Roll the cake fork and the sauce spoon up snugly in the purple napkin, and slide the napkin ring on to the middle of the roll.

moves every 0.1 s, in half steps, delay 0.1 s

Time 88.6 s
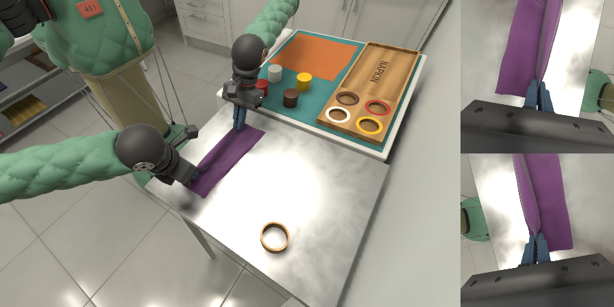C552 R461630332521594527579500439004e325570299 L492630373480594472421501561004e544581508

hold
hold
hold
hold
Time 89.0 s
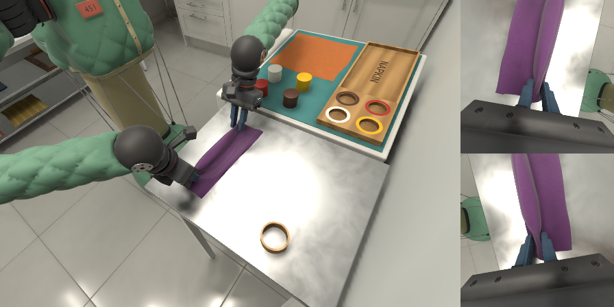C552 R461630332521594527579500439018e324571299 L492630373479594472421501561018e544581508

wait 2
R500472503 L501472502
R507450499500500500504e520480496 L507448496500500500504
R534452482498498501500 L535450476
R560474465 L561474454501500502500
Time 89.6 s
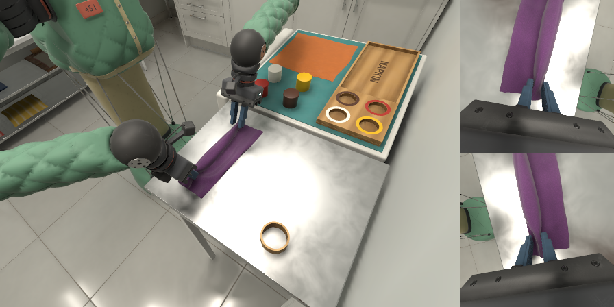C552 R461625332521594527579500439018e324568298 L493625373480594472421501561018e545579508

R560506465 L564506452
R543530474 L549530464
R519538489 L524538485
R503532500 L504534499
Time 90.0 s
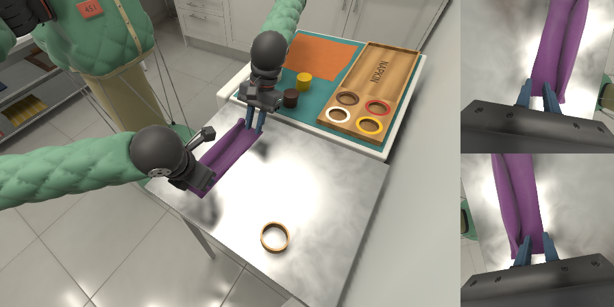C552 R473626325520594528580501440022e335569298 L505626363478594473421499561022e544579502

R497520503 L498522504
R498508504499500498491 L498508504499498498491
R497502505 L497504505
R494502508500500500486 L492504506500500500486
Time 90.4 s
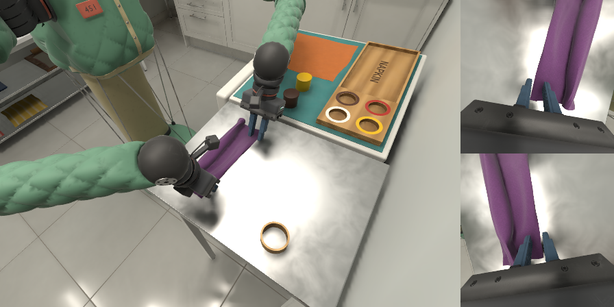C552 R473631324520594527580500440022e336571299 L505631363479594473420500560022e543581502

R492502506 L491504508
R491502508500500500495 L491502508500500500495
L494502508
R495502507 L495502507
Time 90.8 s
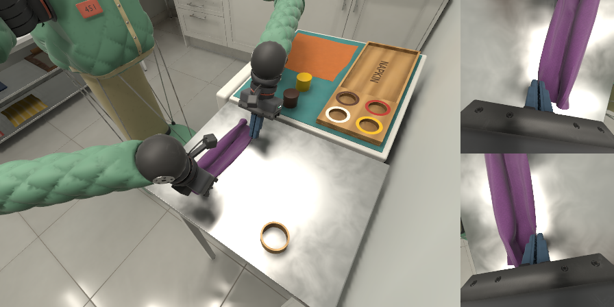C552 R471631325521594527580500440002e334571299 L504631364479594472420500560002e543581503

R495502507 L497502505
hold
hold
hold
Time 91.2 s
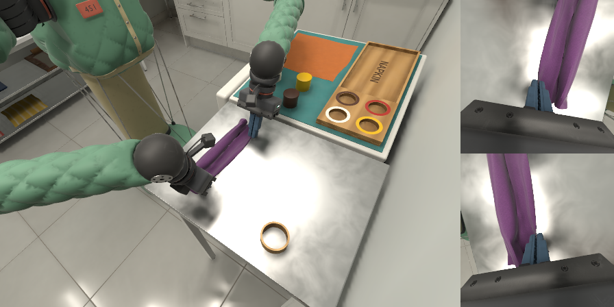C552 R471631326521594527580500440002e334571299 L503631364479594472420500560002e543581503

R497484505 L494486505
R494468508 L491470508
R486458512 L486458514e503480495
R479458518 L477456522
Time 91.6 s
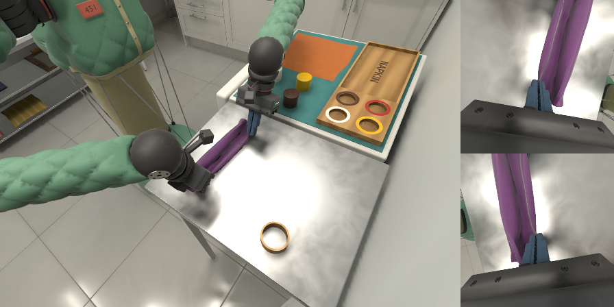C552 R470627326521594527580500440002e333570298 L502627365479594473420500560002e544580503

R472464523 L469464529
R470474523 L463476531
R469486526 L462488532
R468498524e487496500 L463498531
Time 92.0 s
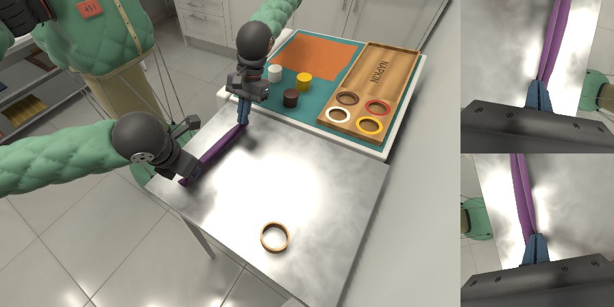C552 R464621331521594527580500440002e328567298 L495621371480594472420501560002e545576506

R471508522 L468508527
R477514519 L474516525
R485520513 L483520517
R491520508498500501512 L491520511501500502512
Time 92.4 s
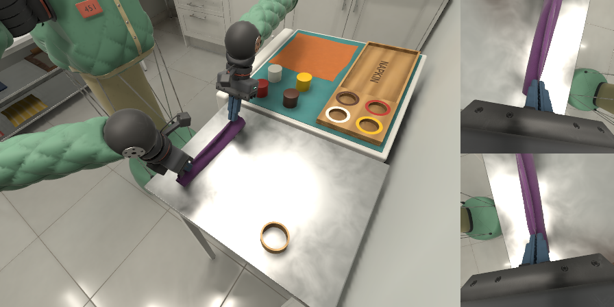C552 R459624335521594527580500440002e323567298 L489624376479594472420500560002e545578509

hold
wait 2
R500496503
hold
hold
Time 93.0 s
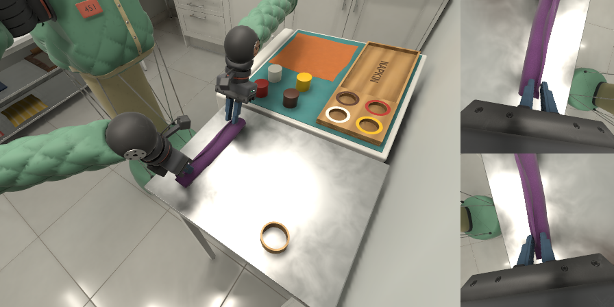C552 R458626335520594527580500440014e322568299 L488626377479594473420499560014e545579509

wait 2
R498470504 L497474505
R501448502502500499540 L494454502497500500539
R529450478506500495540 L488452486493500504500
R559470453512500493540 L484466469488500510500
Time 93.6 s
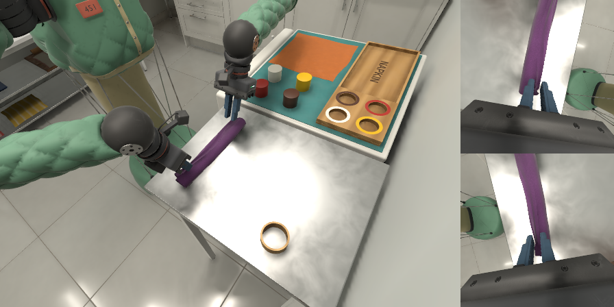C552 R458621335521594527580500440014e322566298 L488621377479594472420500560014e545577509

R579490436515500490540 L484486456483500514500
R589498428515500487540e568524503 L486498449479500515500
R590502427515500487540e575524505 L484502450479500515500
R589500428515500487540e583528509 L484500459482500513500
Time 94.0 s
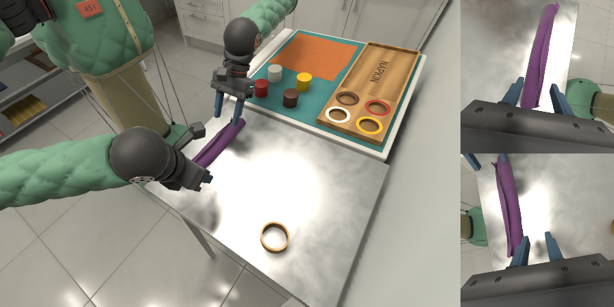C552 R474617322527589537580500440042e332569298 L484617367470588462420499560053e544582506

R589500428517502486526e588532512 L489500478488500507500
R590502427517502486500
R590502427514500486500
R590502430514500486500
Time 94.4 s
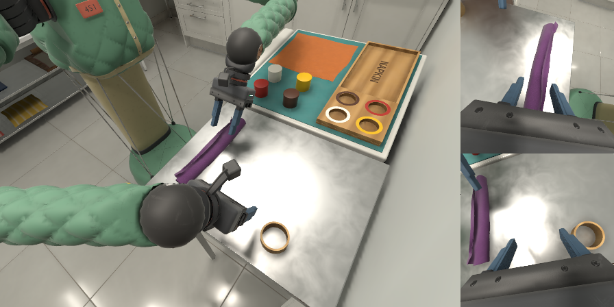C552 R493618305535580548580501440086e348574300 L482618361465582455420500560053e542586505

R578502437514502488500
R564502449511502491500
R535500473
R512496495500500497500
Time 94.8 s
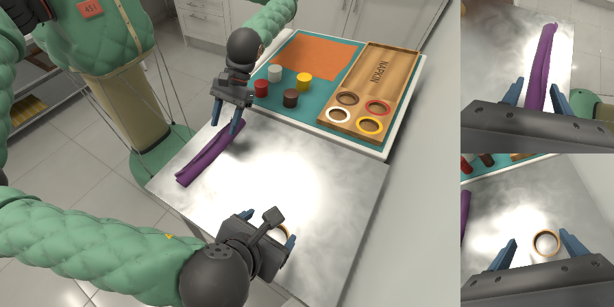C552 R510619291542572556580501440086e367578305 L482618361465582454420500560053e542586505

hold
hold
R501520502 L495524504500500500504
R501540502500502500500 L494552505
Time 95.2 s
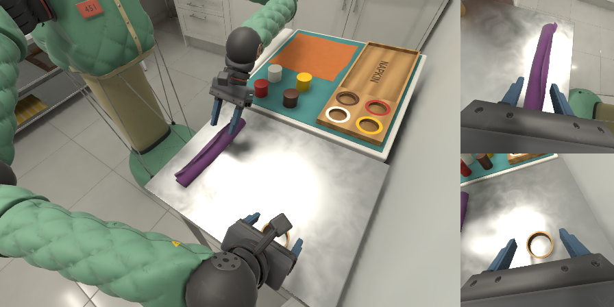C552 R511619290542571556580500440086e369579306 L482618362465582454420500560053e542586505

R501546504 L494560505e492528499
R500534503500502500460 L498544504500500500460
R497518503500500500460 L498520504500500500460
R497502503500500500460 L498502504500500500460
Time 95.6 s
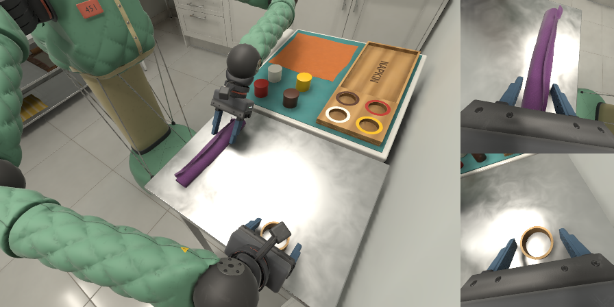C552 R512629290543571556579500439086e370583307 L481629362465582455420500560057e541591506

R500494503500500500460 L498494501499500498460
R498496501500500500460 L500496503499500498490
R498496501499500498490 L500498503500500500493
R498498501498500501490
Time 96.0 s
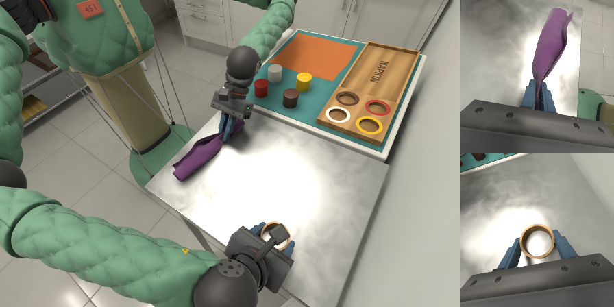C552 R512629290543571556579500439060e370583307 L481629362465582454420500561005e541591507

R500498503498500501490
hold
hold
R500496503500500500500
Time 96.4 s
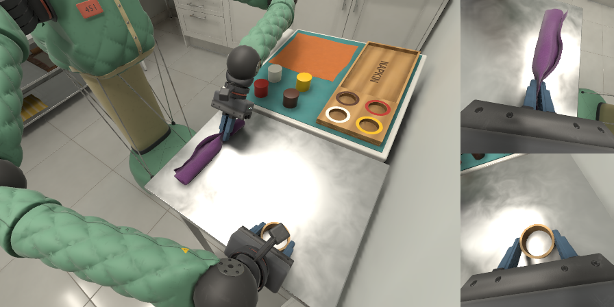C552 R512629290543571556579500439060e370583307 L481629362465582454420500561006e541591507

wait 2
R498466501
R493436504503504503500
R467426517514524520500e477466485
R439438533528546537500e441462476
